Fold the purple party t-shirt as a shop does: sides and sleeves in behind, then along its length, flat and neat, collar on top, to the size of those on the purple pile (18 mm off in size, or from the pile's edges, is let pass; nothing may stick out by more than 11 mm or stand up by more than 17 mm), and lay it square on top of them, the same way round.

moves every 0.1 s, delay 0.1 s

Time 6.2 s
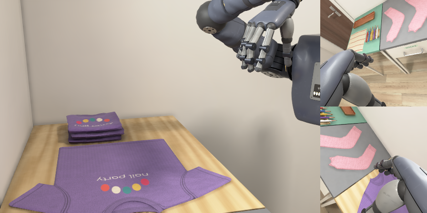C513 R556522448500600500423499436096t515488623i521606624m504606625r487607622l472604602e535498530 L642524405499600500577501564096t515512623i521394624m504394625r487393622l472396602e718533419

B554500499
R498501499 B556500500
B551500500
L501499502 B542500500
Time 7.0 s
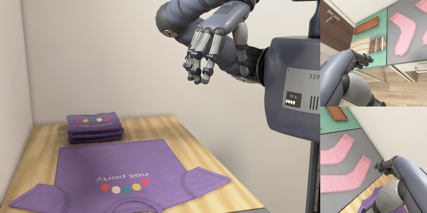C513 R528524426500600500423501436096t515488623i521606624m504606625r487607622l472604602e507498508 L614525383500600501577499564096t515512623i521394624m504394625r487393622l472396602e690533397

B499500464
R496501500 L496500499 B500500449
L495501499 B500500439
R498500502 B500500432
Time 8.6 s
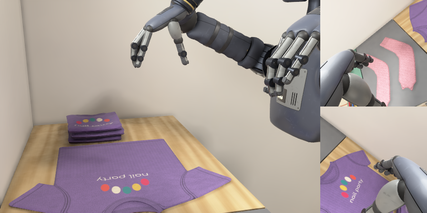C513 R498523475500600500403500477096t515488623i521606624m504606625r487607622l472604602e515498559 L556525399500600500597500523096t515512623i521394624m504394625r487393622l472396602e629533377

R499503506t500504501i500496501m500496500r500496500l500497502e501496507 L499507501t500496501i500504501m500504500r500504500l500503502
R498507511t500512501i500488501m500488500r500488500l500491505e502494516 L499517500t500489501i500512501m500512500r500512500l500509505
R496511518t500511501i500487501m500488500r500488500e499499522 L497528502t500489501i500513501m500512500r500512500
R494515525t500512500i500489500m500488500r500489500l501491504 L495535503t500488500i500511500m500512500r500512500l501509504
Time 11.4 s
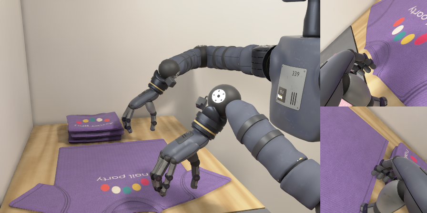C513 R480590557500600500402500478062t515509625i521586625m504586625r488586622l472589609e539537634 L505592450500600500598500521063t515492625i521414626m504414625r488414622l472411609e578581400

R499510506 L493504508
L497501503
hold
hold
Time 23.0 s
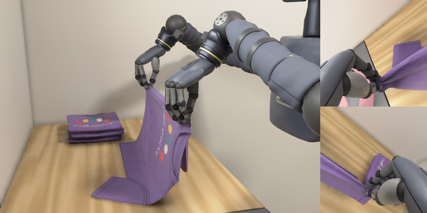C513 R486553561500600500402500478000t515538625i522553626m502551625r488547621l472549609e543528637 L510553455501600500598500521001t516463626i522447626m508447627r487453621l473451609e566533392

hold
hold
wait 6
R501495500 L500496500
R501491500 L501491500
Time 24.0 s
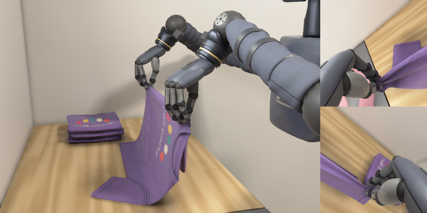C513 R486553561500600500402500478000t515538625i522553626m502551625r488547621l472549609e543528637 L510553455500600500598500521001t516463626i522447626m508447627r487453621l473451609e566533392

R502486500 L502486500e500488501
R503483501 L503483500e503479500
R504479501 L504479501e505475499
R505476501 L505477501e505476500
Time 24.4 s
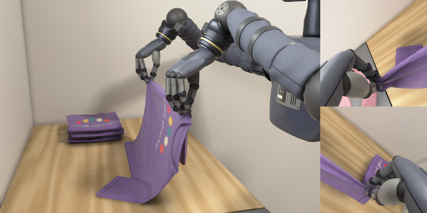C513 R487546561500600500402500478000t515538625i522553626m502551625r488547621l472549609e543526636 L510546455500600500598500521001t516463626i522447626m508447627r487453621l473451609e566528392

R506476501 L506476501e504479501
R506477501 L506476501e504479502
R507477501 L507477501e506479501
R508478502 L508478501e506480502
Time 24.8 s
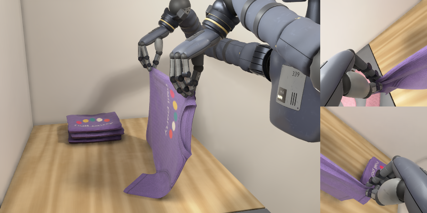C513 R490536561500600500402500478000t515538625i522553626m502551625r488547621l472549609e541523635 L513536456500600500598500521001t516463626i522447626m508447627r487453621l473451609e568519392

R509478502 L509479502e507480502
R509479502 L509479502e508480502
R509480502 L509479502e507482502
R510480502 L510480502e508483502
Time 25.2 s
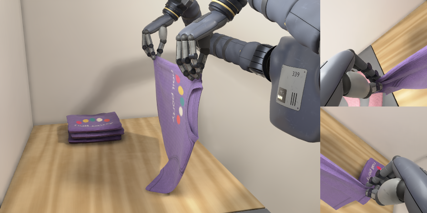C513 R493527562500600500402500478000t515538625i522553626m502551625r488547621l472549609e541520634 L516527456500600500598500521001t516463626i522447626m508447627r487453621l473451609e571510393

R510481502501501500500e501489498 L510481502e510482502
R511482502 L511482502e509484502
R512482502 L512482502e510484502
R513483503 L513483503e512483502
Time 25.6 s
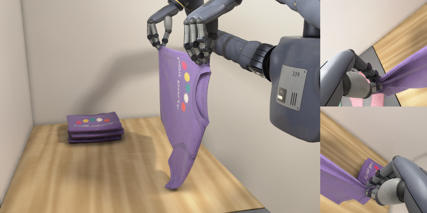C513 R498519563500600501402500479000t515538625i522553626m502551625r488547621l472549609e541516633 L521519457500600500598500521001t516463626i522447626m508447627r487453621l473451609e574502394

R515483504 L515483503e512484502
R516483503 L516483503e513484502
R517484503 L517484503e514484502
R518485504 L518485503e513486502
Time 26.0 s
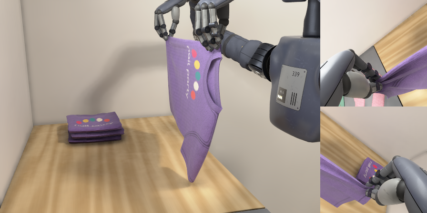C513 R503512565500600500402500479000t515538625i522553626m502551625r488547621l472549609e542513632 L526512459500600500598500521001t516463626i522447626m508447627r487453621l473451609e580495395

R519485504e509490502 L519485504e514486502
R520486504e513488504 L520486504e516486503
R519488504e513489504 L519488504e515488502
R516490504e511491503 L516490503e514490502
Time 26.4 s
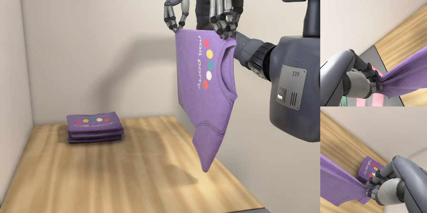C513 R513505566500600501402500479000t515538625i522553626m502551625r488547621l472549609e545508633 L536505461500600500598500521001t516463626i522447626m508447627r487453621l473451609e586489396

R510493503500500499500e509493502 L511493502e512491502
R506495501e506495502 L507495501e509494501
R503497501 Le505496501
L501499500
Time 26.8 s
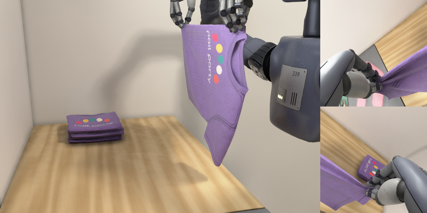C513 R517503567500600500402500479000t515538625i522553626m502551625r488547621l472549609e549505634 L540503462500600500598500521001t516463626i522447626m508447627r487453621l473451609e591485397

R500500500
hold
hold
hold
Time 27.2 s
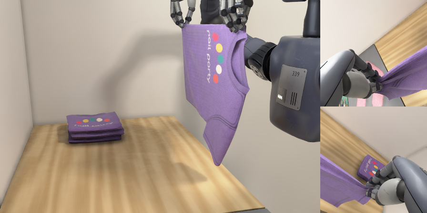C513 R517503568500600501402500479000t515538625i522553626m502551625r488547621l472549609e549505634 L540503462500600500598500521001t516463626i522447626m508447627r487453621l473451609e592485397

hold
hold
hold
hold
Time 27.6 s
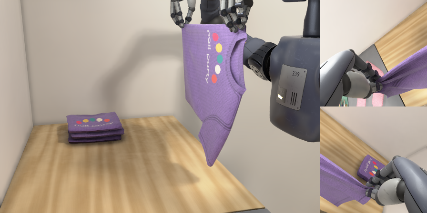C513 R517503568500600501402500479000t515538625i522553626m502551625r488547621l472549609e549505634 L540503462500600500598500521001t516463626i522447626m508447627r487453621l473451609e592485397

hold
hold
hold
hold
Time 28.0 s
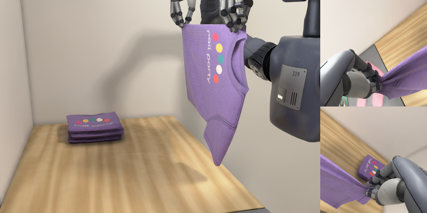C513 R517503568500600501402500479000t515538625i522553626m502551625r488547621l472549609e549505634 L540503462500600500598500521001t516463626i522447626m508447627r487453621l473451609e592485397

L500500500
hold
hold
hold
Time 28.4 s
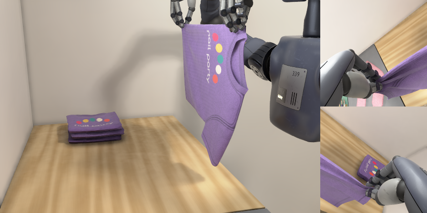C513 R517503568500600501402500479000t515538625i522553626m502551625r488547621l472549609e549505634 L540503462500600500598500521001t516463626i522447626m508447627r487453621l473451609e592485397

hold
hold
hold
R500504500 L500503500
R500508500 L500508500
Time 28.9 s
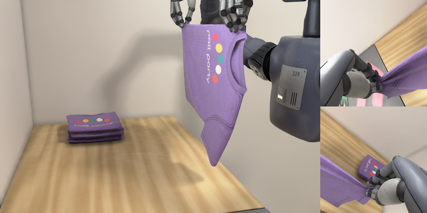C513 R517503567500600501402500479000t515538625i522553626m502551625r488547621l472549609e549505634 L540503462500600500598500521001t516463626i522447626m508447627r487453621l473451609e592485397

R499512500 L498512500
R496514499499499500500 L497514499
R493515498 L494515498
R490514498500500499500 L490514498
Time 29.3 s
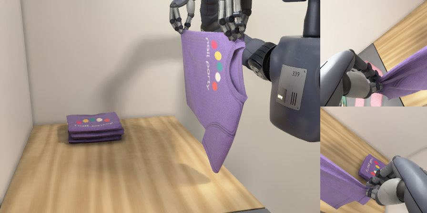C513 R516508567500600500402500478000t515538625i522553626m502551625r488547621l472549609e550508636 L539508461500600500598500521001t516463626i522447626m508447627r487453621l473451609e591487396

R484512497 L484512497501500499500
R480511496501500498500 L480511496
R478511495 L478510495500500498500
R478511495500500499500 L478510495500499498500
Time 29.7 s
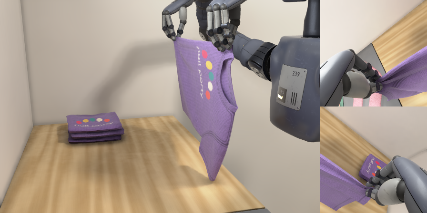C513 R509513566503600501402503479000t515538625i522553626m502551625r488547621l472549609e548510635 L532513460502600501598498521001t516463626i522447626m508447627r487453621l473451609e588490395

R480511496500500499500 L480511496
R481511497500500499500 L481512496501500499500
R482511496500500499500 L482512496e494505500
R482512496500500499500e496500497 L482512496500500499500
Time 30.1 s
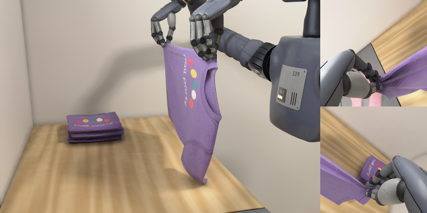C513 R500518564505600501402505479000t515538625i522553626m502551625r488547621l472549609e545511634 L523518458505600502598495522001t516463626i522447626m508447627r487453621l473451609e583492395

R483513496500500499500 L482512496500500499500
R483513497500500499500 L483513496500500499500
R482514496501500498500 L483514496500500499500
R482514496 L483514496501500499500
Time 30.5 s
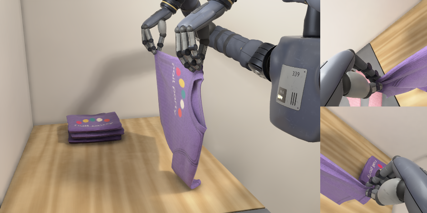C513 R492524562507600501403507478000t515538625i522553626m502551625r488547621l472549609e542512632 L516524456506600501597494522001t516463626i522447626m508447627r487453621l473451609e580495395

R483514497500500499500 L483514496501500499500
R484513497500500499500 L483513496500500498500
R484514497500500499500 L483514497
R484515496500500499500 L484515497500500499500
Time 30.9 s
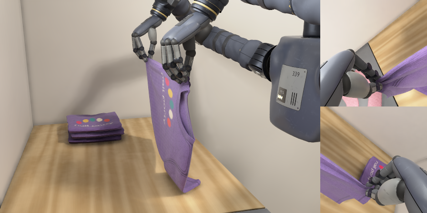C513 R485530560509600502403509479000t515538625i522553626m502551625r488547621l472549609e539513630 L508530455509600502597491521001t516463626i522447626m508447627r487453621l473451609e576498395

R484515497500500499500 L484515496500500499500
R484515497500500499500 L485515497501500499500
R485515497501500499500 L485515497501500499500e494504502
R485515497501500499500 L485515497
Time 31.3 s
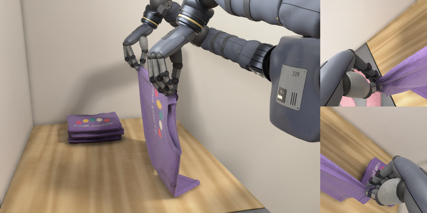C513 R478537559511599502403511479000t515538625i522553626m502551625r488547621l472549609e536515628 L501537453511599503597489521001t516463626i522447626m508447627r487453621l473451609e572501396

R485515497500500499500 L484515497500500499500
R485516497500500499500 L485516497
R485516497500500499500 L485516496500500499500
R485516496500500498500e494499494 L485516496501500498500
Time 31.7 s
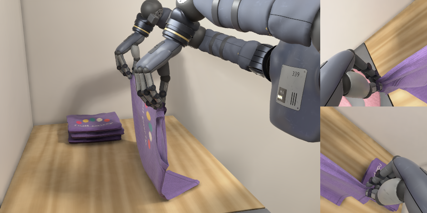C513 R471544558513599503403513479000t515538625i522553626m502550625r488547621l472549609e533516626 L495544452512599503597487521001t516463626i522447626m508447627r487453621l473451609e569503397

R485516497e493500493 L485516497
R485516497500500499500 L485516497500500499500
R485517497500500499500 L485516497500500499500
R485516497501500499500 L485517497
